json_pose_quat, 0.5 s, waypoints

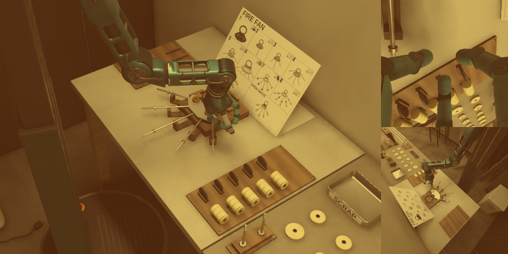R 481 -76 102, 37 -17 -91, 75 -52 40, 33, tips 0 -25 152, 22 12 153, -21 12 153. Base. Camera 13 -1200 1324, 20 67 -71, 96 -27 1
{"arm": {"position": [0.481, -0.076, 0.102], "rotation": [0.163, 0.864, 0.459, 0.127], "gripper": 0.033, "thumb": [0.000, -0.025, 0.152], "index": [0.022, 0.012, 0.153], "middle": [-0.021, 0.012, 0.153]}, "base": [0.000, 0.000, 0.000]}

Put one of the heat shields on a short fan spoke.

{"arm": {"position": [0.425, -0.207, 0.101], "rotation": [0.128, 0.648, 0.749, 0.051], "index": [0.021, 0.012, 0.153], "middle": [-0.021, 0.012, 0.152]}}
